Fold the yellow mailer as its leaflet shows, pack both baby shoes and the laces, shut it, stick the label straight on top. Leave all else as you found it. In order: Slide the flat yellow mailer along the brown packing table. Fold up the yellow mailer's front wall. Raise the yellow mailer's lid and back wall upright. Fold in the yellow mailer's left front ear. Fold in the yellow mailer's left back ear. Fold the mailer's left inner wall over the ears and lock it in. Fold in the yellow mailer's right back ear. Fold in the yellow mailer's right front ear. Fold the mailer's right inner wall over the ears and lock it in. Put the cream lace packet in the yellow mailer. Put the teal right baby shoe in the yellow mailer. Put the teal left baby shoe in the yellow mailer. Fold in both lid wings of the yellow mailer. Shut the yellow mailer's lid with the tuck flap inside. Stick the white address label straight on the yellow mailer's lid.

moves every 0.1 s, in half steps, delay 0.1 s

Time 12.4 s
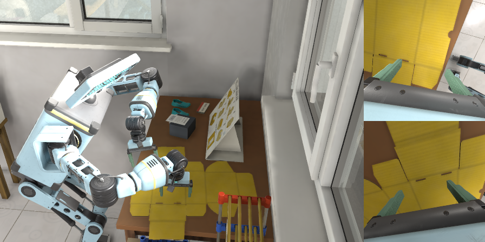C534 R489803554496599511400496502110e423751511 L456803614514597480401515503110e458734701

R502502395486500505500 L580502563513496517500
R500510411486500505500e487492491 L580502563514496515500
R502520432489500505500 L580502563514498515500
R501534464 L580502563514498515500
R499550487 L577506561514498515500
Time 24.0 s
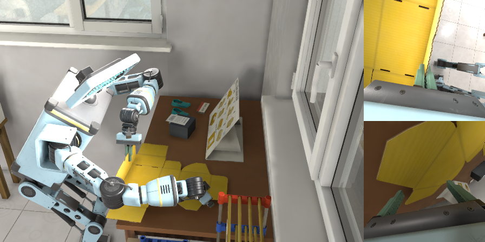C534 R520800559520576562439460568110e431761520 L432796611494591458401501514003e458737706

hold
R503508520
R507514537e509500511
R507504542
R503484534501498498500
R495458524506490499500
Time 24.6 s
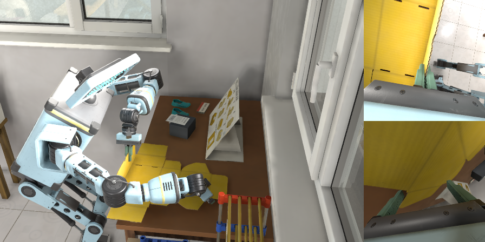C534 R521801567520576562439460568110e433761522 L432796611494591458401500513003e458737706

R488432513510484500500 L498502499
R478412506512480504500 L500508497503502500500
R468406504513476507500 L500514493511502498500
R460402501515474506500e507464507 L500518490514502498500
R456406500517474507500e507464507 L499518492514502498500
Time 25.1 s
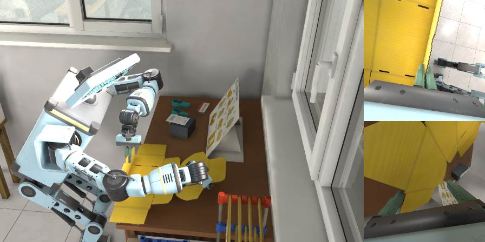C534 R514778568505568573428452550110e435753524 L432799609495593464401500512003e459737701

R448408500518474506500e500472500 L499518492514504498500
R442412498520476502500e488482486 L500516493514504498500
R435416495524478500500e476490472 L499510494
R430420494524478500500 L500502497504504501500
R436430496521480498500
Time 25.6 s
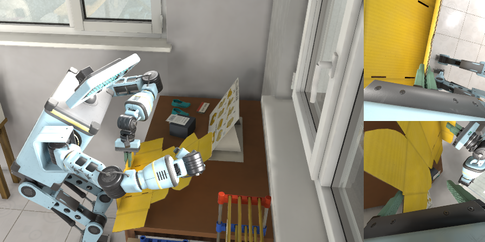C534 R498754567487553584421444524110e431748519 L431802608497596472401500512003e458736695

R446442496518484499500
R470466498512490501500
R491488499504496501500
hold
hold
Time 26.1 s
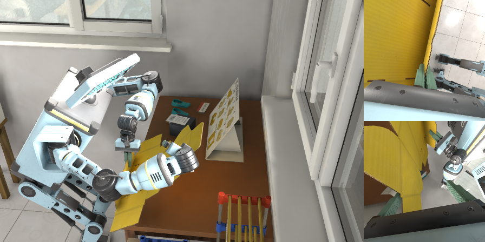C534 R490746567481546587419443513110e429748517 L432802608496596472401500513003e458736695

R499502502500500500460
R499502502500500500460
R500500500500500500460
R500500500500500500460
R500500500500500500460
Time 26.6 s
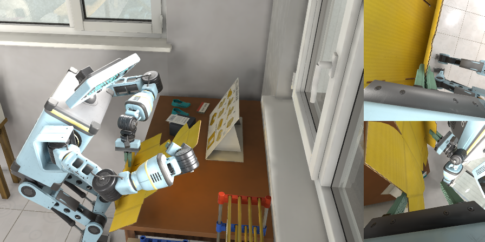C534 R490746567481546587419443513065e429748517 L431802608496596472401500514003e458736694

R500500500500500500460 L500500500500500500500
R500500500500500500460
R499500502500500500464
hold
hold
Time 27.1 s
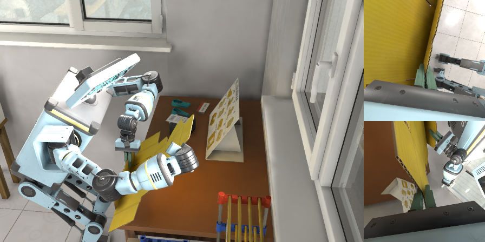C534 R490746567481546587419443513003e429748517 L431802608496596472401500514003e458736695

L503498500
R504500501499500494500 L508498499
R508500499498500489500 L518498496
R510502500498500486500 L526498494
R512504501497500480500 L534496495
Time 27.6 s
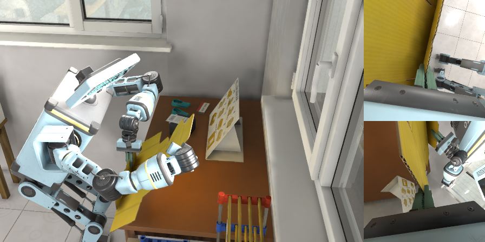C534 R492745566484548586415449512003e429748517 L434803607495596472401499514003e458737695

R512508501495500476500 L539494494
R510512500494500474500e483500485 L549494491
R504520501495500469500 L557496490501496496500
R499526502494500468500 L557496490
R496530502494500471500 L553498492e501498496
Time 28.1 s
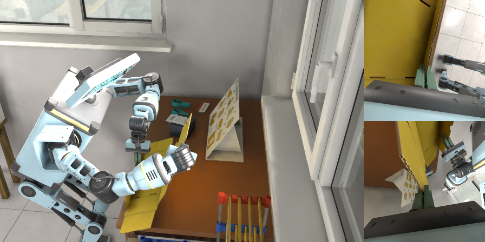C534 R494749566498554584404475514003e424750512 L446802605495596473401499513003e459739696

R493532503494498474500 L549500491
R492534501495498476500 L541500491
R490530503497500480500 L535502493501498498500
R490528503496500485500 L528502496
R492524501498500489500 L522502496
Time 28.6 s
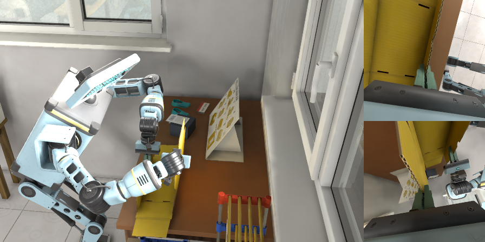C534 R492756566510556583401498513003e417755506 L456802603495596472401499513003e459741695

R496516502 L516502499
hold
R499504504499500502500 L504502498500498497500
hold
R500506503 L504502498500498497540
R500512503e498498499 L503502500500498497540
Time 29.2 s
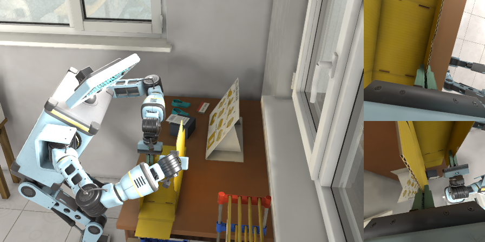C534 R491758566512555583401501513003e415756505 L458802603495596472401499512003e459741695

R500520503e495496496 L501504506501500498540
Re497500498 L500508534504500498533
L501514567507498497500
L503518588508498499500e498496570
L506520591509500501500e495494568
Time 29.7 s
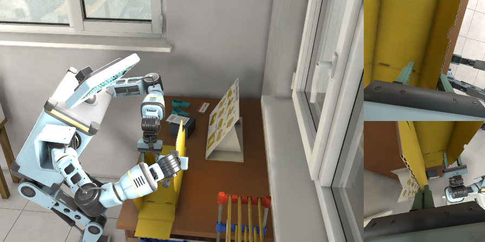C534 R491758566512555583401502513003e414755505 L458805613498597476401501511054e459741704

L519516569
L539512535499500502500
L557508500492500501500
L568506471489500502500
L554504440486500502500
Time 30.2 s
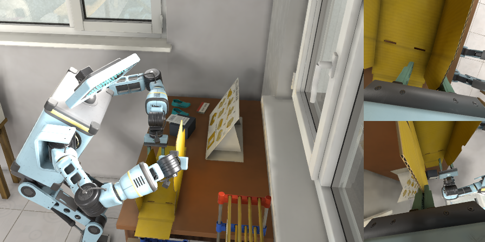C534 R491758566512555583401502513003e414755505 L468808624497597475401500511054e459745712

L529502420484500501500e508516441
L500504416490500500500
L482502425493500500500
L487502471493498500500
L505498524490498500500
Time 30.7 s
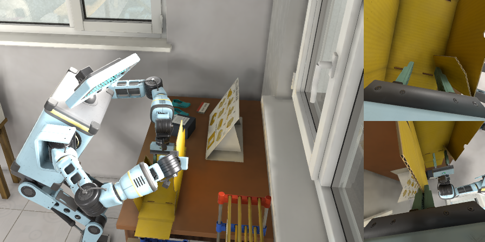C534 R491758566512555583401502513003e414755505 L470808606495594466401499512054e460748700

L523498566487500501500
L534496589483500503500e487516607
L542496595480500503500e478522612
L549496590478500504500e472530603
L554496572477502501500e474532577
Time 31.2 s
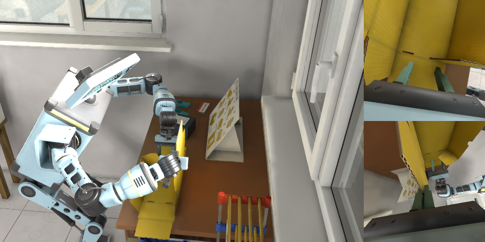C534 R491758566512555583401502513003e414755505 L479807626495588452401500511054e456753727

L560498551480502500500e480528547
L565500520485500497500
L564502494487500493500
L542500469491500491500
L514500453495500489500
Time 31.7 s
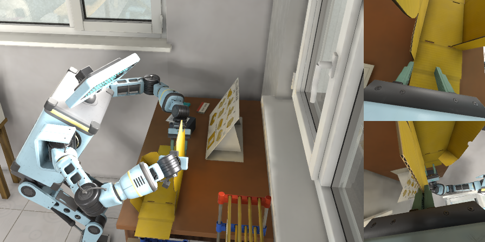C534 R491758566512555583401502513003e414755505 L495807634497579439401505511054e455760730

L484498461499500487500
L461498479502498487500e499480509
L446494493505498486500e495470521
L440490494508498486500e495466516
L460480476515498489500e508456479
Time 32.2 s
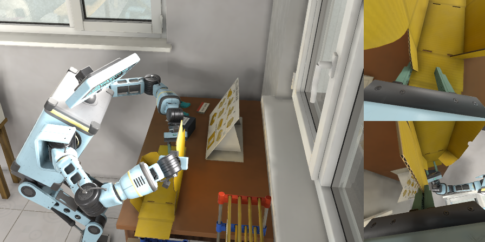C534 R491758566512555583401502513003e414755505 L486805627507580440402517511054e455754731

L482472453525496493500e521444434
L495476425531494495500
L497484409534492495500
L496490403531494495500
L494494409527496497500e498472363
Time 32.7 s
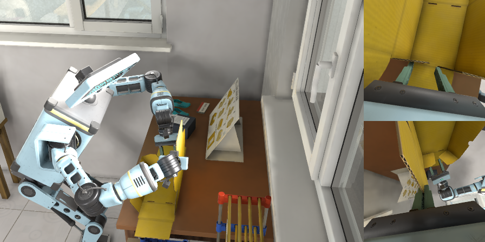C534 R491758566512555583401502513003e414755505 L482800610515591462403521511054e459742702

L494488436520496500500e493474401
L497474470512498501500
L497448498508498506500
L495430511507498510500
L489444529508500513500
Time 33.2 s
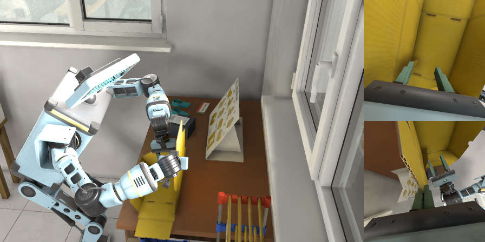C534 R491758566512555583401502513003e414755505 L480791600514596477402517511054e457734687

L487468545508500516500
L484488563509500519500e502490541
L482498569508500520500e502494551
L487500545505500514500e503502534
Le500500510
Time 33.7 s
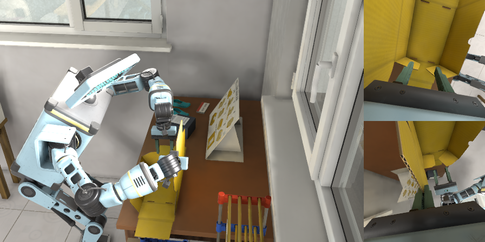C534 R491758566512555583401502513003e414755505 L475785614499599484401501511054e458732697

hold
hold
hold
L503502500
L504502501
L506504499
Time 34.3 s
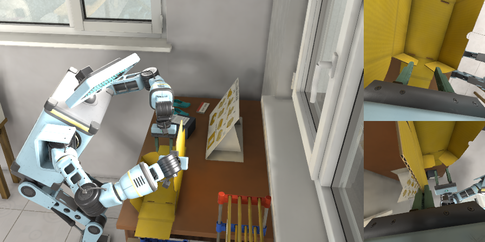C534 R491758566512555583401502513003e414755505 L475785614498599484401500512054e458732697

hold
hold
hold
L494504535494500501540
R503520502 L485510571486500502540
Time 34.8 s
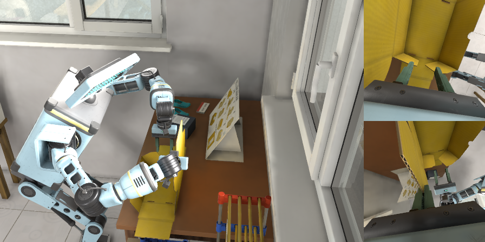C534 R491758566512555583401502513003e414755505 L475786617498598483401500512060e458733701

R509516501498502506500 L483514594480500503540
R516510499500500507500 L481514600480500503535e478524632
R514506495503500507500 L480514602482500504500
R507500487506502502500 L478516602482502504500
R504494478510502500500 L475518603483502503500
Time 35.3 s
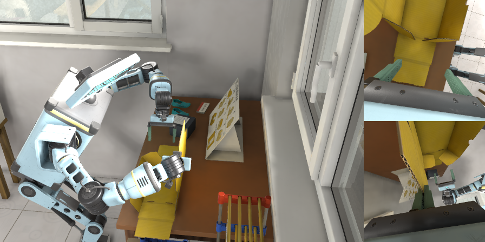C534 R494758565510554584401499513003e417755506 L470789645496594465401500512110e451741737

R503490472513502499500 L474520600486502502500e434530611
R500488476511500498500 L473526599490500503500e429526597
R501492481508500499500 L471534590496500502500e431524581
R501496488 L477546565497500500500
L484558535
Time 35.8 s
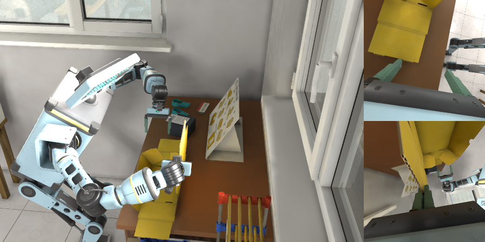C534 R494755559511546588401498514003e415756506 L463798669495590457401500512110e433749762

L491564506
L496562485
L498538472
L496508468501500498500
L498474476499500494500
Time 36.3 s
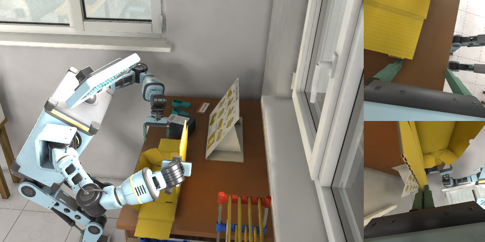C534 R494755559511547588401498514003e415756505 L461809665495590458401500512110e436755760

L499450484499500492500e503472500
L498440489497500490500e498464503
L498436486495500489500e500472497
L497434480496500485500e502470494
R500502503 L495438469497500480500
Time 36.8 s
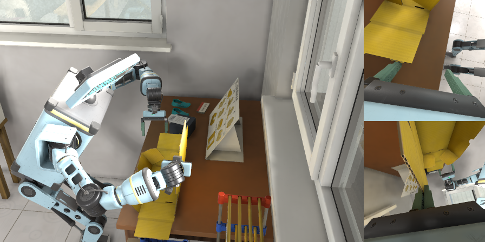C534 R494755559511546588401498513003e415756506 L460794661504589455401511512110e436747759

R501506508497500500500 L494444451496500475500
R503512517492500501500 L494456434495500469500
R505516521490500503500 L493478421496502465500
R506518519490502503500 L492498413496502465500
R505518516493502503500 L493514411499500467500
